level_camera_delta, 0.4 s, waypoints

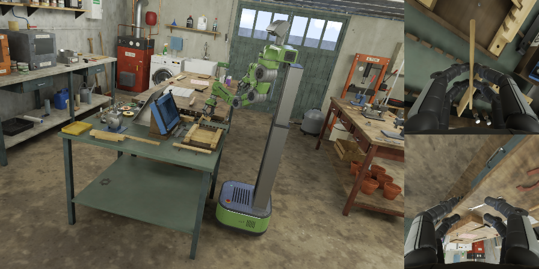R 481 579 2634, -20 91 38, -89 0 -47, 48, tips 18 -32 147, 18 32 146, -18 32 146, -18 -32 146. L 143 742 2151, -20 95 -22, -92 -26 -28, 0, tips 18 8 145, 18 -9 146, -18 -8 146, -18 8 146. Base. Camera 833, 6 39 92, 99 -14 0

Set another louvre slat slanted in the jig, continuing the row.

R500500500500500500501t500500501i500500500m500500500r500500500 L508499446483448525499t500474484i500536475m500538474r500463474 B500500500
